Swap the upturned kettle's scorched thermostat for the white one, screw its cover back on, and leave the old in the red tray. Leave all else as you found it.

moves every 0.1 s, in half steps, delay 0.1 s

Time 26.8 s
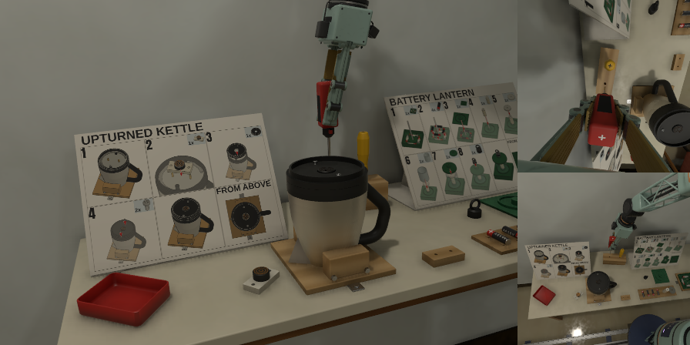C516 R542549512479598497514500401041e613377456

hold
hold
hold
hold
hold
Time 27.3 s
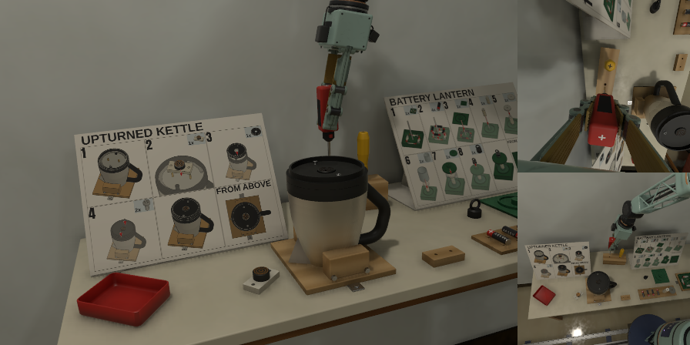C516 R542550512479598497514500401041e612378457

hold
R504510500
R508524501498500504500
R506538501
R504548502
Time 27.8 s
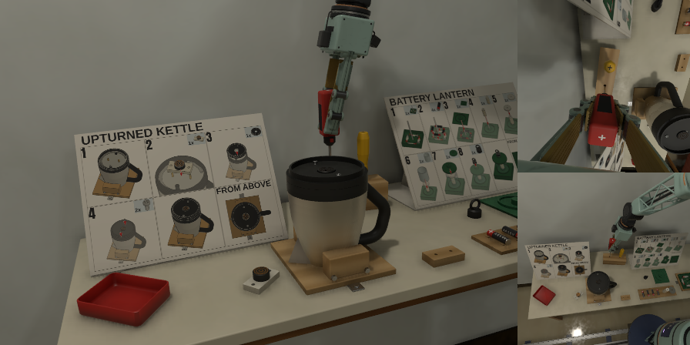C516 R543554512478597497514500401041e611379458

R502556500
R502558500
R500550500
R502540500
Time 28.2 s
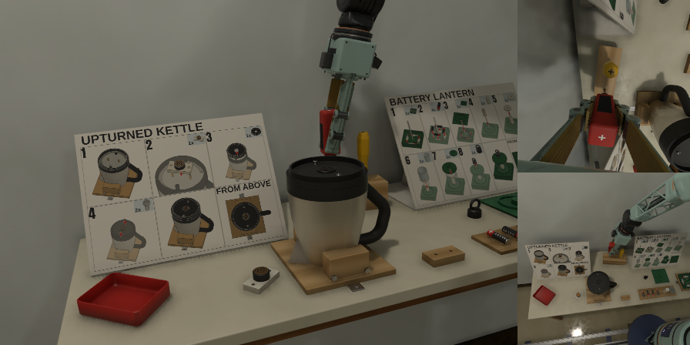C516 R543566512477597496514500401041e607386464

R500528500
R500516500
R502506500
R500502500500500500527
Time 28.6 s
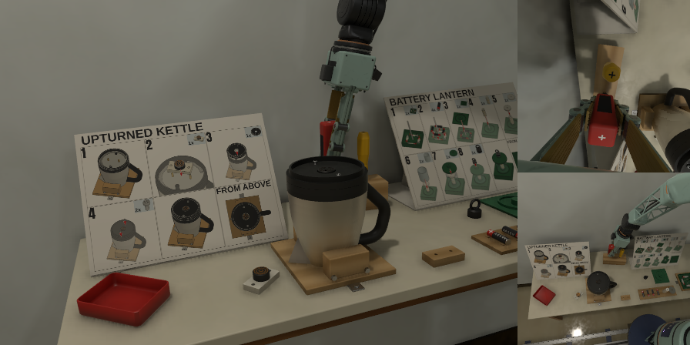C516 R543572512477597497514500401041e604390467

R500500500
hold
hold
hold
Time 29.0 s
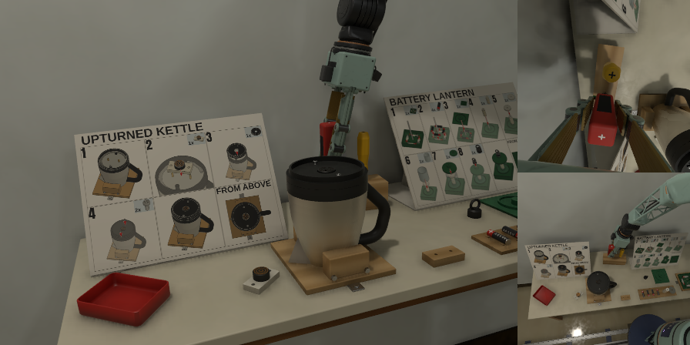C516 R543572512477597497514500401059e604390468

hold
hold
hold
R500480500500500500540
R500456500500500500540
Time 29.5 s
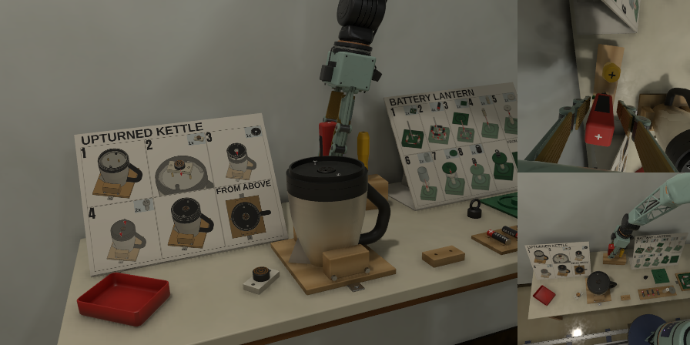C516 R543572512477597496514500401068e604390468

R502422498500500500540
R500402498500500500535
R499394494
R497404484500498498540
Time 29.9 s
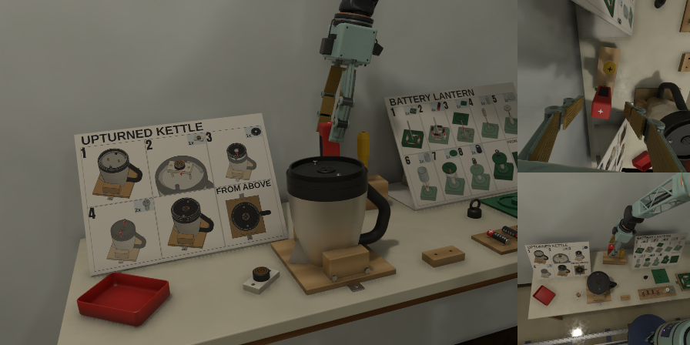C516 R543554512476597497514501401109e610381460

R492436457499496494537
R485466427499496490538
R479494406501494488500
R480506393501492488529
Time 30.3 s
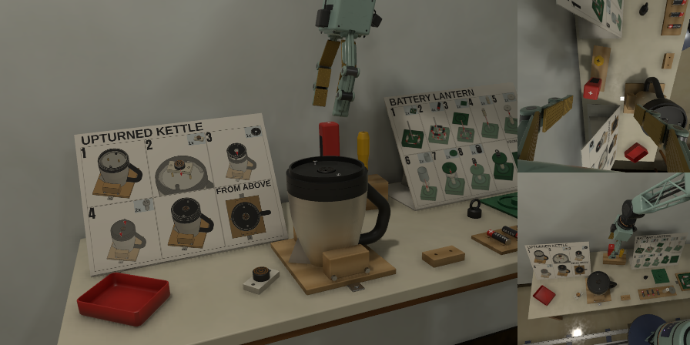C516 R541542500481598498516501401154e614372448

R480508389501492488500
R480508389499492488500
R478508390499492488500
R478510390499492488500
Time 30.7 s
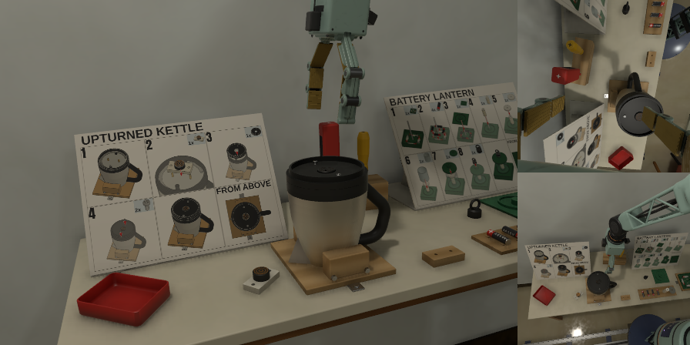C516 R537544476489599499522502402176e608369435

R479510387499492488500
R480514393499492490500
R484530411499492492500
R486552433497494492500
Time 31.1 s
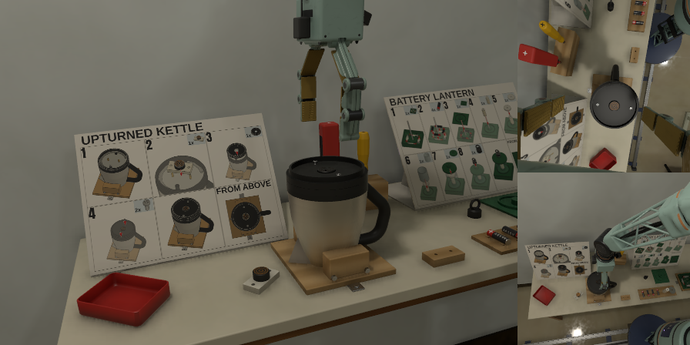C516 R532546453497600501527502404176e601369421

R493568465
R499570488
R502552500
R500532502498500502500
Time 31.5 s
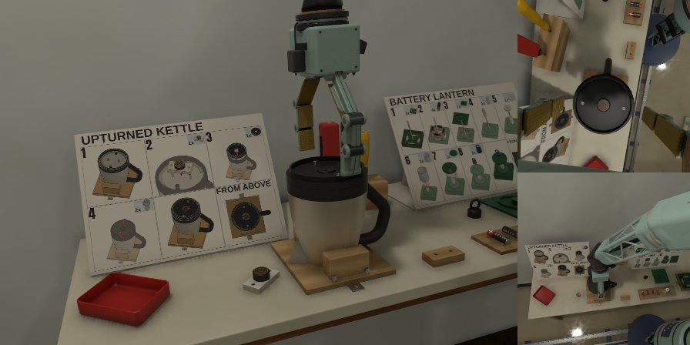C516 R531560446501600501529500404176e590375420

R500514502
hold
hold
R500498500500500500460
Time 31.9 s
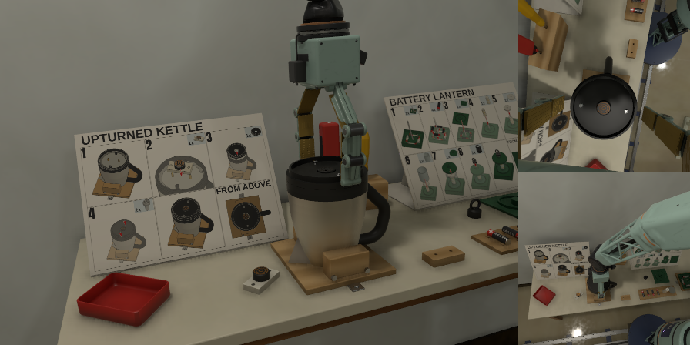C516 R531563446500600500529500404176e587378422

R500500500500500500460
R500500500500500500460
hold
R500500500500500500460
R500500500500500500460
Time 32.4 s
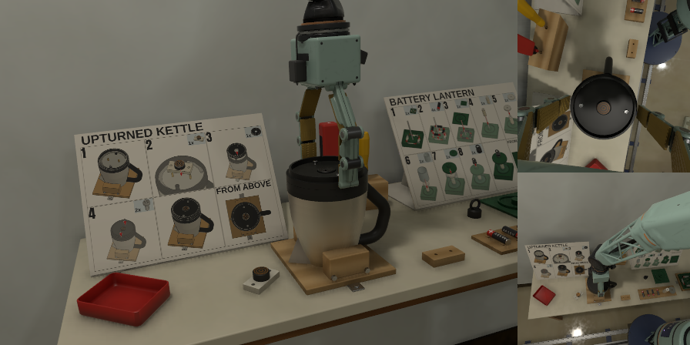C516 R531563446500600500529500404152e588378422

R500500500500500500490
R500500500500500500490
R500500500500500500490
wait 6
R500496500
R500492500
R500492500
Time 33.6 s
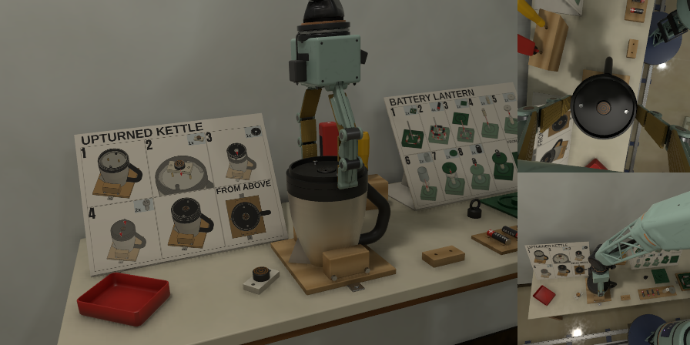C516 R531563446500600500529500404151e588378422

R500494500
hold
R500496500
hold
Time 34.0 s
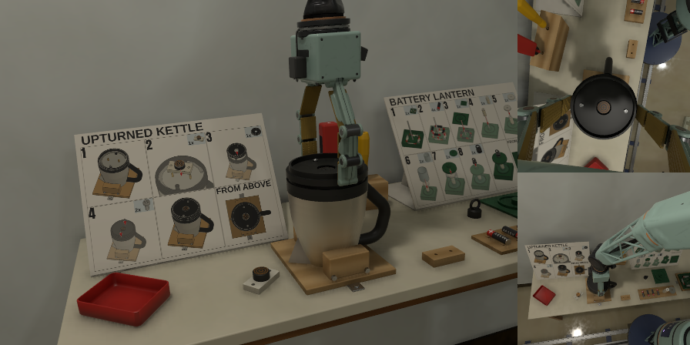C516 R531561446500600500529500404151e589377421

hold
hold
R500492500
R500482500
R502468500
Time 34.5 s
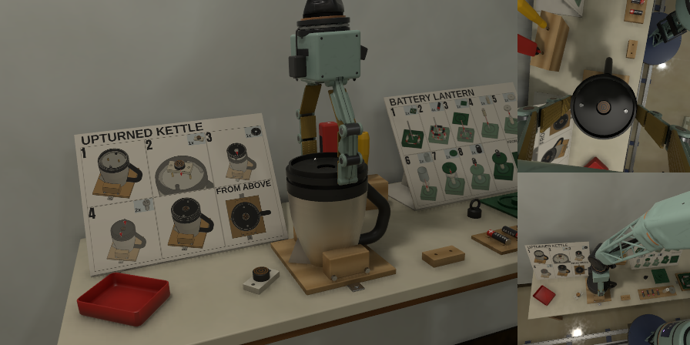C516 R531561446500600500529500404151e589376421

R508458503
R534464517
R563480530
R584492542
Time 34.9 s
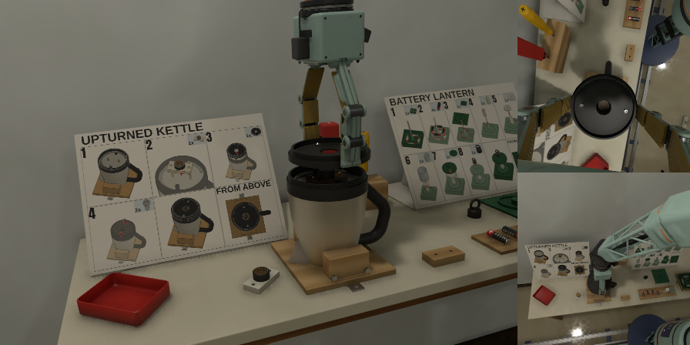C516 R533554447500600501529501404151e596372420

R597496547
R599500551
R599500551
R601500549
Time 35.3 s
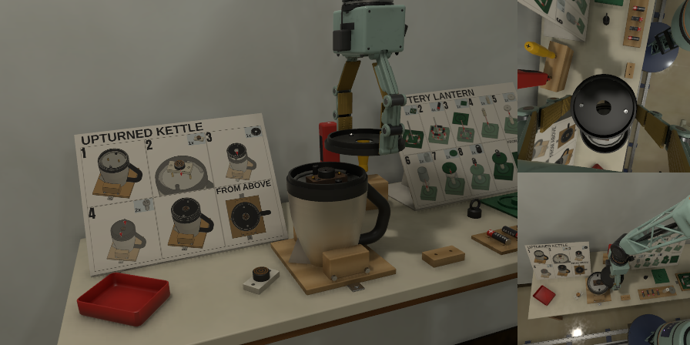C516 R554552458498600500529500404151e608367426

R601502549
R597516549
R593532548
R580556541
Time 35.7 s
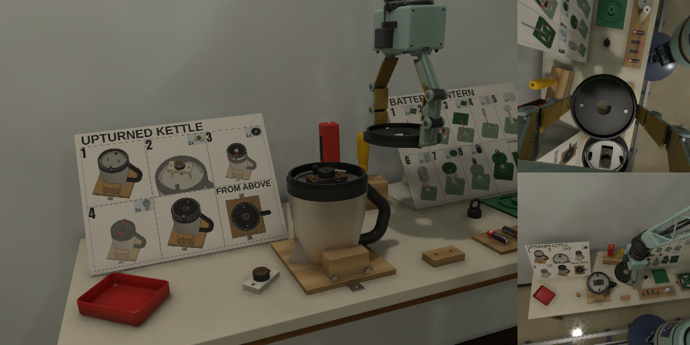C516 R575553469498600499529500404151e619364434

R565576530
R540596520
R523606510
R507610505
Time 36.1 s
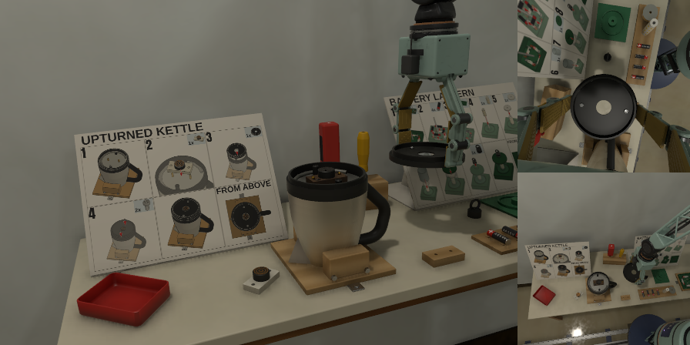C516 R590569476499600499529499404151e616373450

R500610500
R498606498
R500600498
R500576498
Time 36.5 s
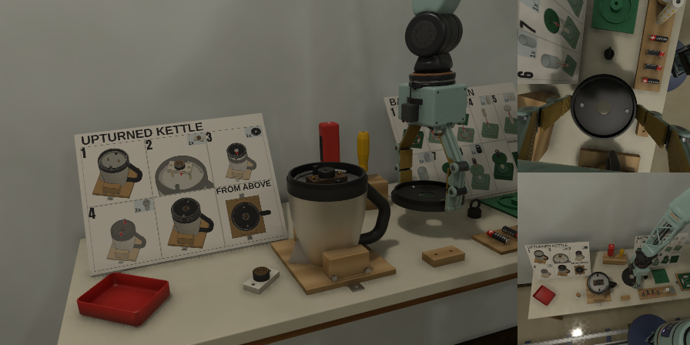C516 R591593477501600500529500404151e601391466

R498552500
R500532500
R500522500
R500510498
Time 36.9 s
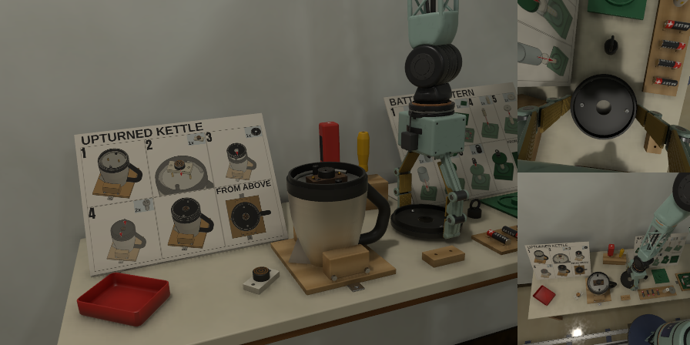C516 R591606477500600500529500404151e593403474

R500504498500500500517
R500500500
hold
hold
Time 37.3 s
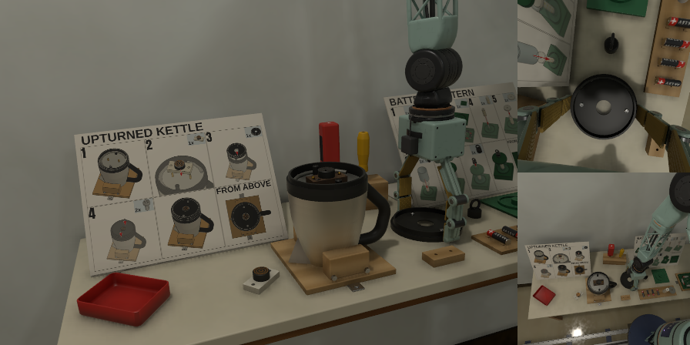C516 R591607477500600500529500404152e592405475

hold
hold
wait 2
R500482500
R500460500
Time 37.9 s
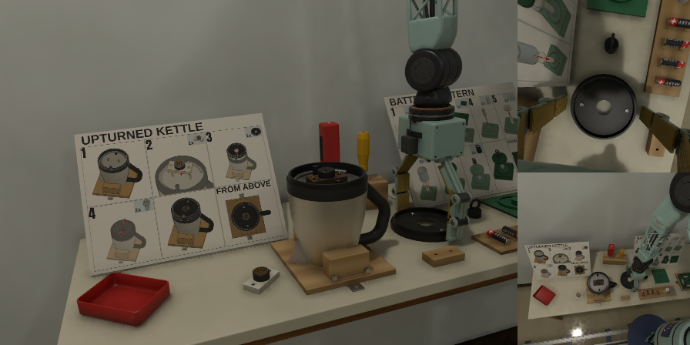C516 R591607477500600500529500404168e592405475

R500428500
R500406500500500500460
R502394498500500500460
R500394500500500500460
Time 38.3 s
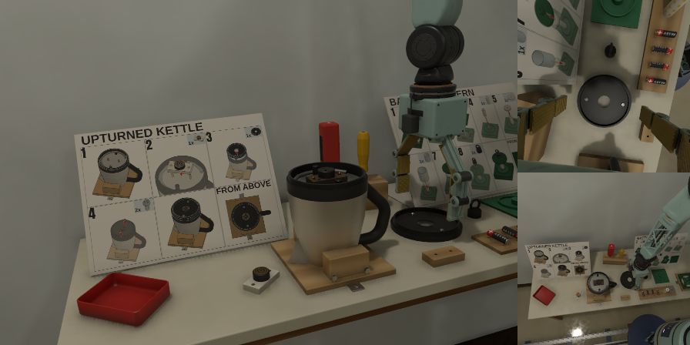C516 R590596477500600501529501404168e601391466

R498394500498500498460
R496392498498500498460
R483396494498500498460
R468404485498500498460
